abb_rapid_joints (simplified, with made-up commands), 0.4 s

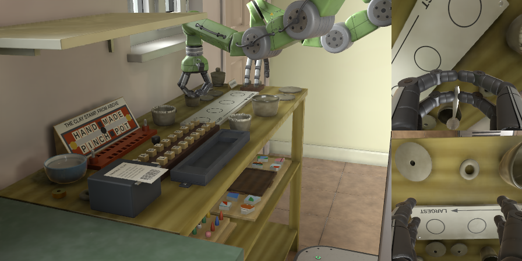R joints 9 -35 80 68 118 150 20, 423 -249 100, 0 0 -100, 0 100 0, 126, tips 18 -74 147, 18 74 147, -18 74 147, -18 -74 147. L joints -25 33 20 50 135 128 18, 590 -41 66, 2 -3 -100, 78 62 0, 0, tips 18 7 130, 18 -6 130, -18 -10 130, -18 10 130. Torso joints 707. Base. Camera -60 1404 453, 39 -87 -31, -91 -40 -3
T_ROB_R: MoveAbsJ [8.5,-34.6,80.3,68.0,118.5,149.7,19.8], v10, fine, tool0;
T_ROB_R: g_MoveTo 126.1;
T_ROB_R: Set_thumb [18.4,-73.8,146.7];
T_ROB_R: Set_index [18.4,73.7,146.7];
T_ROB_R: Set_middle [-18.4,73.7,146.7];
T_ROB_R: Set_ring [-18.4,-73.7,146.7];
T_ROB_L: MoveAbsJ [-24.6,33.2,20.2,50.3,135.4,127.7,17.6], v10, fine, tool0;
T_ROB_L: g_MoveTo 0.0;
T_ROB_L: Set_thumb [18.4,7.5,130.1];
T_ROB_L: Set_index [18.4,-6.0,129.5];
T_ROB_L: Set_middle [-18.4,-10.0,130.1];
T_ROB_L: Set_ring [-18.4,9.6,130.1];
Set_torso [706.7];
Set_base [0.0,0.0,0.0];

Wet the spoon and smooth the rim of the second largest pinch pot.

T_ROB_R: MoveAbsJ [8.5,-34.7,80.4,68.1,118.4,149.8,19.8], v10, fine, tool0;
T_ROB_L: MoveAbsJ [-23.0,18.2,30.7,60.9,125.2,135.4,9.9], v150, fine, tool0;
T_ROB_L: Set_thumb [18.4,7.0,128.9];
T_ROB_L: Set_index [18.4,-4.7,128.9];
T_ROB_L: Set_middle [-18.4,-8.4,129.1];
T_ROB_L: Set_ring [-18.4,7.2,129.1];
